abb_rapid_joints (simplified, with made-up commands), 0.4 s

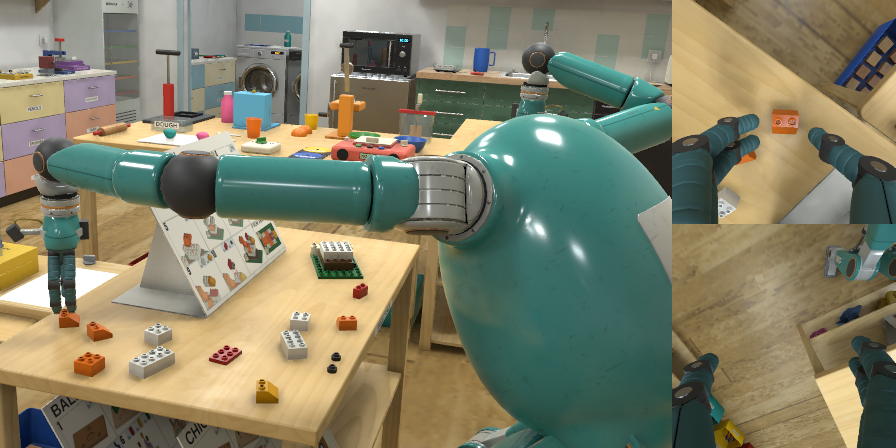R joints 129 145 -73 130 117 -107 -72, 248 -462 943, 0 1 -100, 0 100 1, 126, tips 0 -75 146, 12 74 147, -12 74 147. L joints 105 71 -71 49 -86 87 -35, 640 472 771, 0 0 -100, 80 -60 0, 48, tips 0 33 145, 12 -32 147, -12 -32 147. Torso joints 314. Base. Camera -402 1117 1251, 58 -77 -28, -79 -61 5
T_ROB_R: MoveAbsJ [129.0,144.7,-73.2,130.2,116.9,-106.8,-72.0], v10, fine, tool0;
T_ROB_R: g_MoveTo 126.1;
T_ROB_R: Set_thumb [0.0,-74.9,145.6];
T_ROB_R: Set_index [11.5,73.6,146.7];
T_ROB_R: Set_middle [-11.5,73.6,146.7];
T_ROB_L: MoveAbsJ [104.5,71.5,-70.9,49.0,-86.1,87.4,-34.8], v10, fine, tool0;
T_ROB_L: g_MoveTo 47.7;
T_ROB_L: Set_thumb [0.0,32.8,145.5];
T_ROB_L: Set_index [11.5,-32.1,146.8];
T_ROB_L: Set_middle [-11.5,-31.9,146.8];
Set_torso [314.3];
Set_base [0.0,0.0,0.0];

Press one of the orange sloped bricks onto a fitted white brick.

T_ROB_L: MoveAbsJ [102.1,70.2,-70.9,48.0,-86.1,84.7,-34.9], v80, fine, tool0;
T_ROB_L: g_MoveTo 42.6;
T_ROB_L: Set_thumb [0.0,30.3,145.5];
T_ROB_L: Set_index [11.5,-29.1,146.8];
T_ROB_L: Set_middle [-11.5,-29.4,146.8];
Set_base [-0.1,0.1,0.0];
